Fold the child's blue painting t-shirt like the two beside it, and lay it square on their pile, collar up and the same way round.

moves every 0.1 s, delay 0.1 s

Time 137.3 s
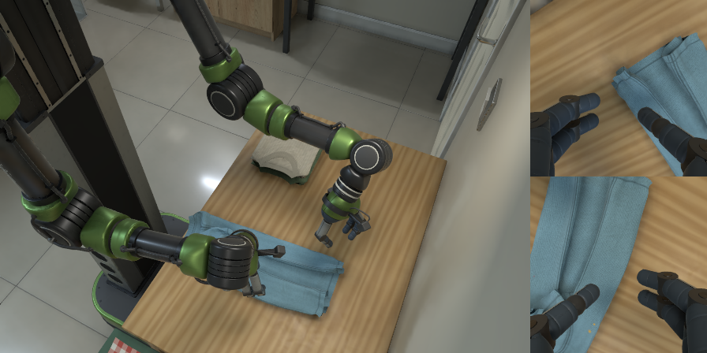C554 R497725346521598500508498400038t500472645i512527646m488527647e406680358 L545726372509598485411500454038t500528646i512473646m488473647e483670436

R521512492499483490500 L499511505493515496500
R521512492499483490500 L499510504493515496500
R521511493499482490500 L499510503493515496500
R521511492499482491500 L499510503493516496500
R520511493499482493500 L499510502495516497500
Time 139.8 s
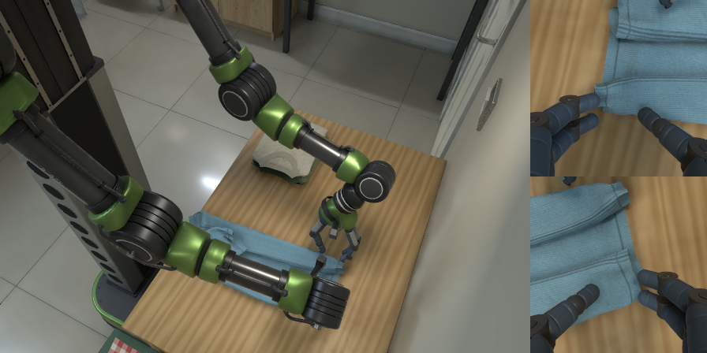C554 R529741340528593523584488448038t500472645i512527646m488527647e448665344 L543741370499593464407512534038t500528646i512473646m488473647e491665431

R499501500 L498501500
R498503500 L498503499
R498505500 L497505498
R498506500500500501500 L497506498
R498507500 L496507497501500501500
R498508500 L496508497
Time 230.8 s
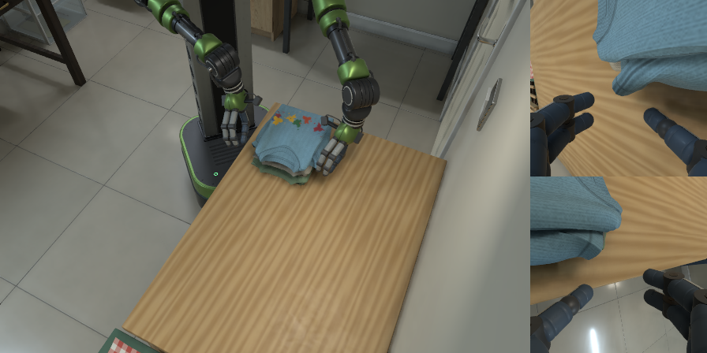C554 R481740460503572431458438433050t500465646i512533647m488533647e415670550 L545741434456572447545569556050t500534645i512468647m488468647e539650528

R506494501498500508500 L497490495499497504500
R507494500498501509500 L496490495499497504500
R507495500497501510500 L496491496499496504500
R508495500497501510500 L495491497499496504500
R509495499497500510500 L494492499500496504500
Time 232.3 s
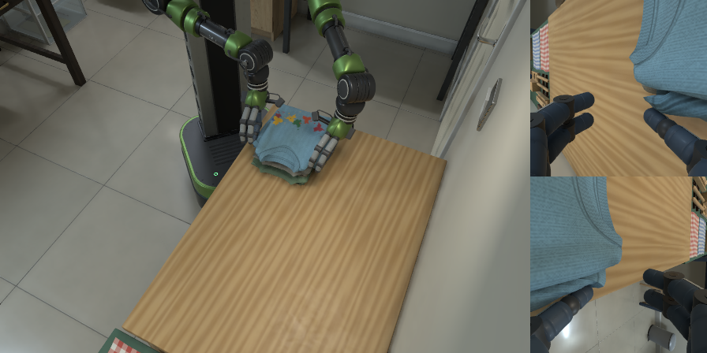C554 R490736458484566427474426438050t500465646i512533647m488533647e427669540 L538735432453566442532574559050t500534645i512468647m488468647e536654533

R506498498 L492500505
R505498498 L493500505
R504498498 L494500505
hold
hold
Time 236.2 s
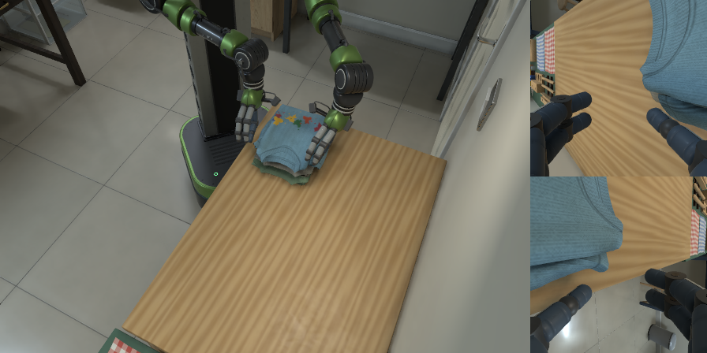C554 R487736460485566427474426438058t500462646i512537647m488537647e424669542 L536728434453566442532574559060t500539646i512462647m488463647e534657537

R492476509499500501500 L511477502499500501500
R493472510 L512475504499500501500
R494468511499500501500i500501500 L514473505t500501500i500499500m500499500
R495466512t500495500i500506500m500506500 L514472507498500501500t500506500i500494500m500494500
R498465512498500500500 L515472509
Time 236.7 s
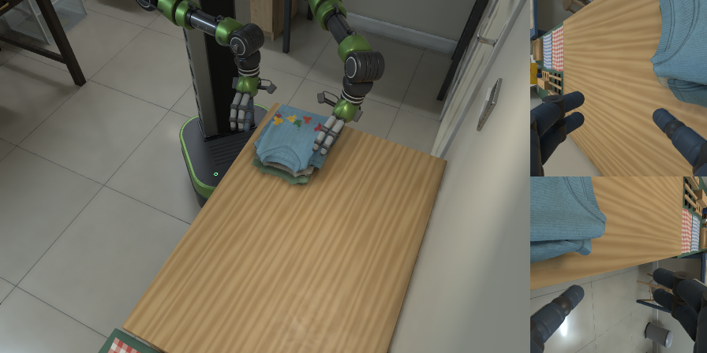C554 R484726463484565426475425439070t500456646i512543647m488543647e420670545 L541718434453565441531575558069t500544646i512457647m488457647e536658539

R500465514 L515472512498500501500
R501465515 L515472514498500501500
R502465516499500501500 L515474516498500501500
R503466518 L515476518498500501500
R503468518 L515478519498500501500
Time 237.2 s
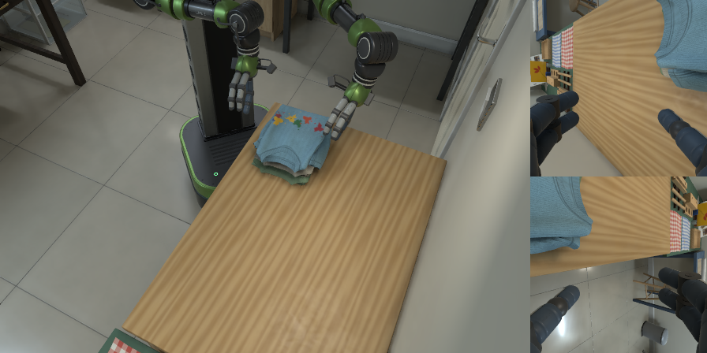C554 R485712468485564425475424440079t500451646i512548647m488548647e417670547 L547708439452563439530577556080t500549646i512452647m488452647e537660544

R504471518 L514480520498500501500
R503474517499501500500 L512483520
R504478515 L510485518498500501500
R502484512 L507489515
hold
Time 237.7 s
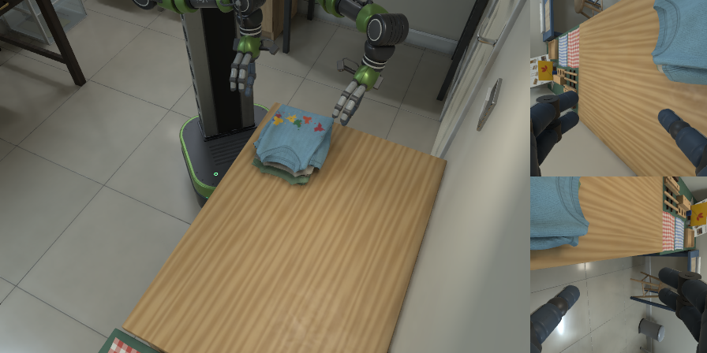C554 R486703474484564425475423441079t500451646i512548647m488548647e416670547 L552701445451561438529579554080t500549646i512452647m488452647e538662549

R500495504
hold
hold
hold
hold
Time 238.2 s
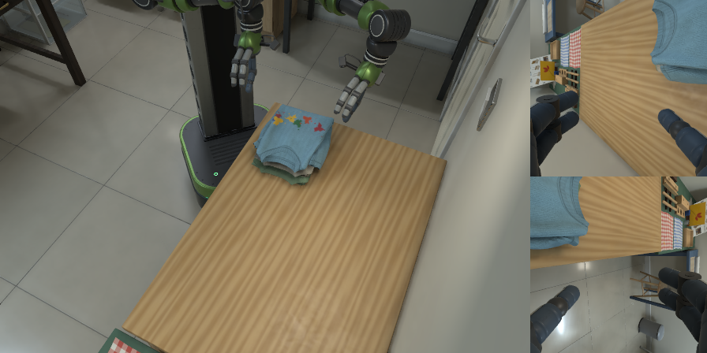C554 R486700476484564425475423441079t500451646i512548647m488548647e417670547 L553700448451560437529579554080t500549646i512452647m488452647e538662551

hold
hold
hold
hold
hold
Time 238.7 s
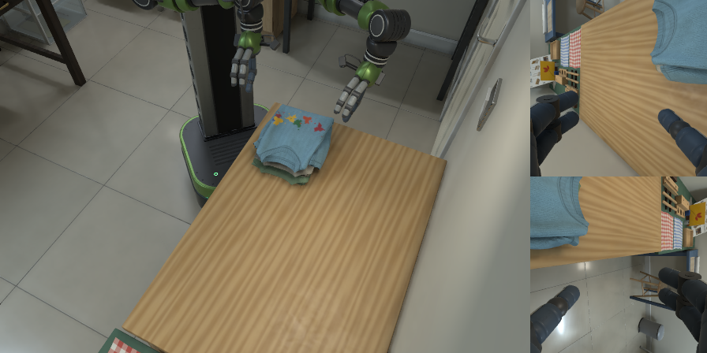C554 R486700476484564425475423441079t500451646i512548647m488548647e417670547 L553700448451560437529579554080t500549646i512452647m488452647e538663551

done
